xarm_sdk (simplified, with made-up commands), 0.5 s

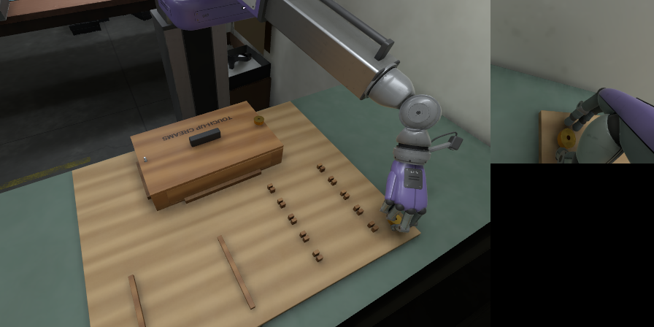R 905 96 834, 0 0 -100, 81 -59 0, 33, tips 15 23 122, 24 71 123, 7 72 123, -8 32 78, -18 32 70. Base. Camera 1038 -351 1384, -59 30 -75, 46 89 0
arm.set_servo_cartesian([904.6, 95.8, 834.2, 179.8, 0.1, 53.6])
arm.set_gripper_position(301)
arm.move_thumb(15.2, 23.5, 121.8)
arm.move_index(24.0, 70.7, 123.1)
arm.move_middle(6.5, 72.2, 123.0)
arm.move_ring(-8.5, 31.5, 78.3)
arm.move_little(-17.9, 32.3, 70.1)
base.move(0.0, 0.0, 0.0)

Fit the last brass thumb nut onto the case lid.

arm.set_servo_cartesian([904.9, 95.8, 828.2, 179.8, 0.1, 53.6])
arm.set_gripper_position(206)
arm.move_thumb(15.2, 29.0, 122.1)
arm.move_index(23.7, 66.4, 123.5)
arm.move_middle(6.5, 65.2, 123.2)
arm.move_ring(-8.6, 31.0, 77.2)
arm.move_little(-17.9, 32.3, 71.0)
base.move(-0.1, -0.1, 0.0)
